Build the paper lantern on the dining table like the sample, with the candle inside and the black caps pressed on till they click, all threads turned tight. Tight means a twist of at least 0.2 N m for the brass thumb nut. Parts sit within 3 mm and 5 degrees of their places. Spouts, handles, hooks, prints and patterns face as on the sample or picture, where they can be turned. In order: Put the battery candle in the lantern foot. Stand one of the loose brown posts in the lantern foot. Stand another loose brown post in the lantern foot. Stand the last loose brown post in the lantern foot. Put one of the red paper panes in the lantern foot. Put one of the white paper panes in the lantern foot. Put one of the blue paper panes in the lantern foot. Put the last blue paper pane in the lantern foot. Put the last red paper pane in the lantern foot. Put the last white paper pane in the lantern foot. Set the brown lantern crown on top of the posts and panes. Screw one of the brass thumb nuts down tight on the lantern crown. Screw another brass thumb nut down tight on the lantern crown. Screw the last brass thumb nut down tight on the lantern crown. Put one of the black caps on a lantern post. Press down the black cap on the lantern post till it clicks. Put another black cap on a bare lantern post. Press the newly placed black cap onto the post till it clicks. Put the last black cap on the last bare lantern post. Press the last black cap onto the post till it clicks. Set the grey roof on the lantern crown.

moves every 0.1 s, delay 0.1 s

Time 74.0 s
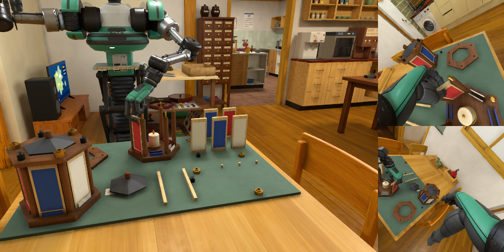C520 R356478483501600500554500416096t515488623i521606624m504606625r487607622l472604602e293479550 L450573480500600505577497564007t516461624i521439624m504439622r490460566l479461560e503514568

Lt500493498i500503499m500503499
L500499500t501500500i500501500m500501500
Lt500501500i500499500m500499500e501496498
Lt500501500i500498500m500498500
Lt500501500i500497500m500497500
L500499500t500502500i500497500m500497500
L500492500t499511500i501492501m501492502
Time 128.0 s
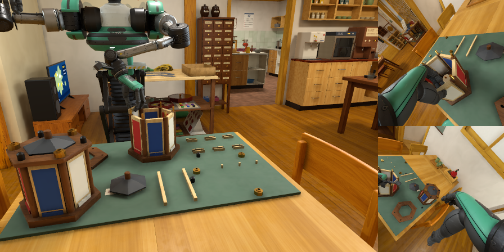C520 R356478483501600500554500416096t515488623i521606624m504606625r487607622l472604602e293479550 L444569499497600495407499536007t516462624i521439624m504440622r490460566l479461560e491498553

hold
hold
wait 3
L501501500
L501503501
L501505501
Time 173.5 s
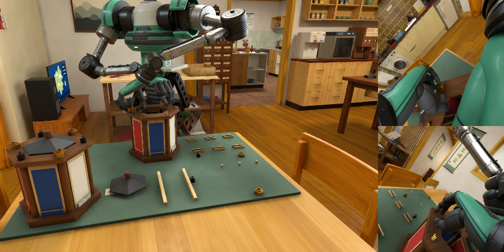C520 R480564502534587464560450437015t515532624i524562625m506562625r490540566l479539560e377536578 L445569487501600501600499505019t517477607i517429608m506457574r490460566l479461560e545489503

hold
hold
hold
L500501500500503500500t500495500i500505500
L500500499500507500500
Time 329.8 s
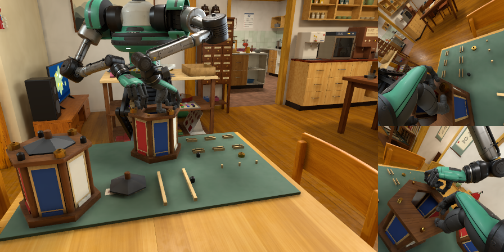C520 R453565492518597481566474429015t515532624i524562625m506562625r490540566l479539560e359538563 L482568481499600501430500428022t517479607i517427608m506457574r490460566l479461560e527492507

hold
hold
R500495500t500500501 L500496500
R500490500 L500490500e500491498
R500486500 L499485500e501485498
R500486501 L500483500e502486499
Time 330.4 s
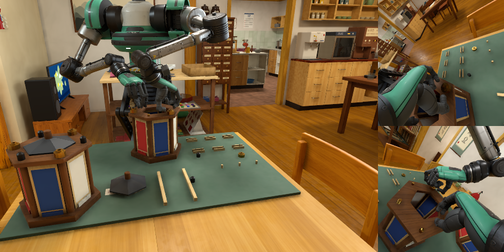C520 R453563491518597481566474429015t515532625i524562625m506562625r490540566l479539560e359538563 L482566481499600501430500429022t517479607i517427608m506457574r490460566l479461560e528491506

R500491501 L500485500e501489499
L500489500e502491500
Le501495500
Rt500499499 L500498500
hold
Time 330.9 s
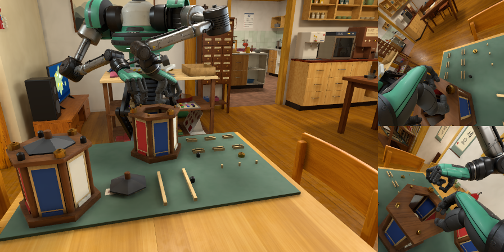C520 R453560492518597481566474429015t515532625i524562625m506562625r490540566l479539560e359538562 L482559481499600501430500428022t517479607i517427608m506457574r490460566l479461560e528485506

hold
hold
B497504506
B491512516
B484520526
B479527534
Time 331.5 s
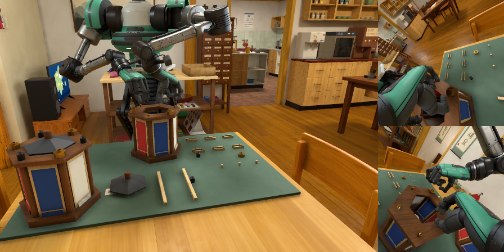C520 R456560492519596482567474431016t515531624i524562625m506562625r490540566l479539560e362537561 L485559483500600501432501427022t517479607i517427608m506457574r490460566l479461560e532485509

B475531541
B473533544
B474532542
R498499500 B477529538
B481523531
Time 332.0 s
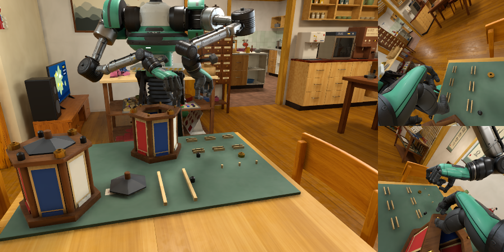C520 R489560506520597484577474441016t515531624i524562625m506562625r490540566l479539560e385537559 L520560501499600501443500418022t517479607i517427608m506457574r490460566l479461560e560485532

B487516523
B494508512
hold
hold
hold
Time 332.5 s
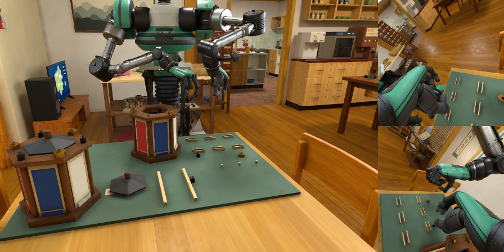C520 R504559514521597485581474447016t515531624i524562625m506562625r490540566l479539560e395537560 L534559511499600501449500414022t517479607i517427608m506457574r490460566l479461560e573485545

hold
hold
hold
hold
hold
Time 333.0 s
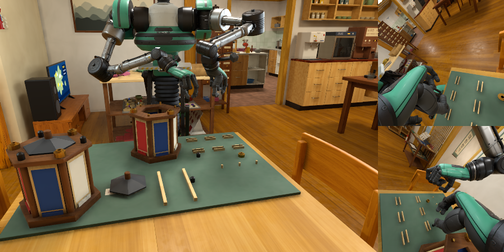C520 R503559514522597485581474447016t515531624i524562625m506562625r490540566l479539560e395537560 L534559510499600501449500414022t517479607i517427608m506457574r490460566l479461560e572485545

R491499497501501500500 L500502498500497500500t500501500i500499500
R483498495501502501500 L502504497500494500500
R470496492502505501500 L503505496500492500500
R458495489503507502500 L504506495500490500500
R450494486504509502500 L504508494500487500500
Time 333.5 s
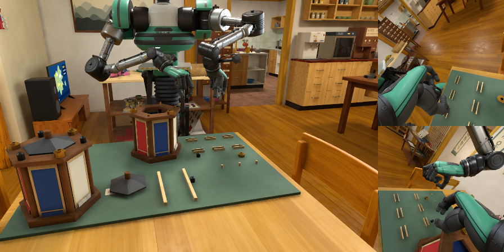C520 R496559511520597486579476443016t515531624i524562625m506562625r490540566l479539560e390536561 L534561509499600501455500411023t517480607i517426608m506457574r490460566l479461560e572486545

R448494485504510502500 L504509494500485500500
R447494484505510503500 L504510493500484500500
R447494484505511504500 L505510493500483500500
R448494485505511504500 L505510493500482500500
R448494485504512503500 L505510493500482500500
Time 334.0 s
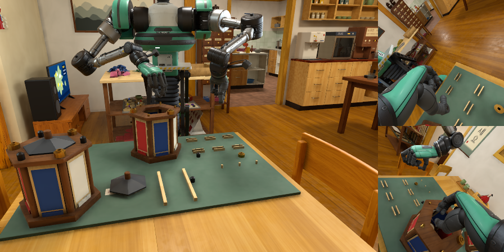C520 R468556504514599491568484428016t515531624i524562625m506562625r490540566l479539560e373529565 L536566505499600501481501402024t517480607i517426608m506457574r490460566l479461560e571490545

R447494485504512504500 L505510494500482500500
R447494485504512504500e475477509 L505509493500482500500e500503501
R447493484504511504500 L505509493500481500500e500502501
R447493484503511504500 L505508493499481500500
R449494485503510504500 L505509494500482500500
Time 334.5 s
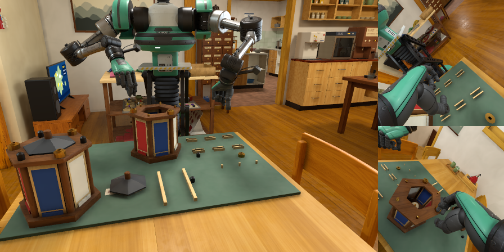C520 R440552496506600496552493415016t515531624i524562625m506562625r490540566l479539560e359518571 L539571502499600501515501401024t517480607i517426608m506457574r490460566l479461560e570492545

R452494486503509503500 L505509494500482500500
R458495488502508503500 L504509494500482500500
R466496490501506502500 L505508494499481499500
R475497493501504502500 L504508494500481500500
R484498496 L505508494500482500500
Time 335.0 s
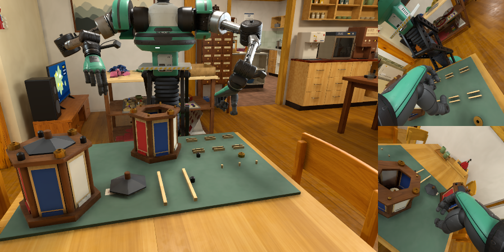C520 R416549489500600499538499408016t515531624i524562625m506562625r490540566l479539560e351508576 L541576498499600501548501412024t517480607i517426608m506457574r490460566l479461560e571496546

R492499498500501501500 L505508494500482500500
L505508494499481500500
L504508495499481500500e506501505
L504508494500482500500
L504508494500482500500
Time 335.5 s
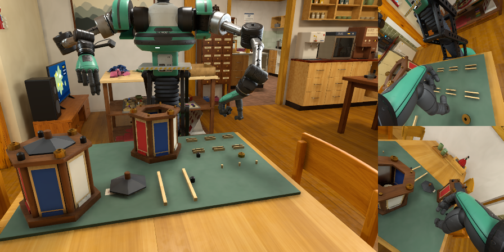C520 R411549488499600500536500407016t515531624i524562625m506562625r490540566l479539560e350506577 L543580495499600501575501434024t517480607i517426608m506457574r490460566l479461560e573498549

L505509494500482500500
L505508494499482500500
L505508494499481500500
L504508495500481500500
L504508494500482500500
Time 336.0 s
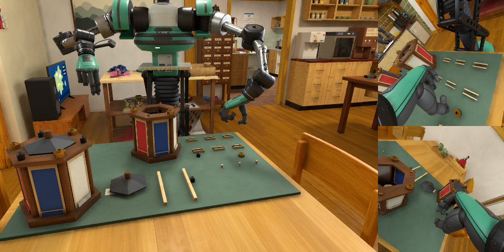C520 R411549488499600500536500407016t515531624i524562625m506562625r490540566l479539560e350506577 L546585492499600501593501463024t517480607i517426608m506457574r490460566l479461560e575500552

L504508494499482500500
L504508494499481500500e507500507
L504508494500481500500
L505508494500482500500
L505509494500482500500
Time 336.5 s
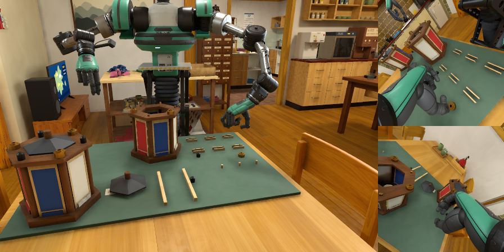C520 R411549488499600500536500407016t515531624i524562625m506562625r490540566l479539560e350506577 L548589488499600501600501496024t517480607i517426608m506457574r490460566l479461560e578501555

L505509494499481500500
L504509494499481500500
L504509494500482500500
L504509494500482500500
L504509495499482500500
